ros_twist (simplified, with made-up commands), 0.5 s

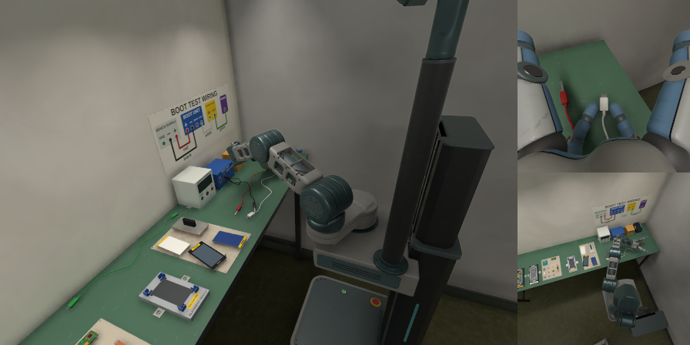R 457 -308 36, -27 -77 -58, -53 62 -58, 135, tips 0 -126 136, 126 0 136, 0 28 158, -28 0 158. Base. Camera 6 752 635, 42 -76 -49, -89 -44 -9

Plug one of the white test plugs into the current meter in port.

twist: {linear: {x: 0.000, y: 0.001, z: -0.009}, angular: {x: 0.00, y: 0.00, z: 0.00}}
gripper: {position: 0.139}
thumb: {thumb_x: 0.000, thumb_y: 0.000, thumb_z: 0.000}
index: {index_x: 0.000, index_y: 0.000, index_z: 0.000}
middle: {middle_x: 0.000, middle_y: 0.009, middle_z: -0.002}
ring: {ring_x: -0.006, ring_y: 0.000, ring_z: -0.001}
cmd_vel: {linear: {x: 0.000, y: 0.000}, angular: {z: 0.000}}
